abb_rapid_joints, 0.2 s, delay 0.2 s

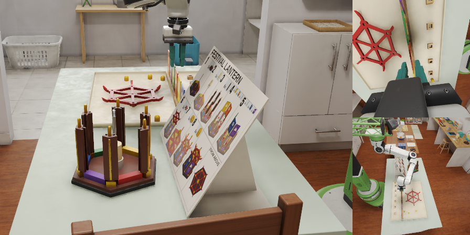R joints 3 75 104 106 -72 -82 -21, 536 -343 142, 0 0 -100, -100 1 0, 22. Torso joints 511. Base. Camera 767 1096 557, -15 -91 -39, -99 15 2
MoveAbsJ [2.9,74.8,103.6,105.7,-71.5,-81.7,-21.3], vmax, fine, tool0;
g_MoveTo 22.3;
Set_torso [511.3];
Set_base [0.0,0.0,0.0];

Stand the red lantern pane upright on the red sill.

MoveAbsJ [3.3,74.6,103.8,105.3,-71.3,-81.5,-20.3], vmax, fine, tool0;
Set_base [0.0,0.1,0.0];
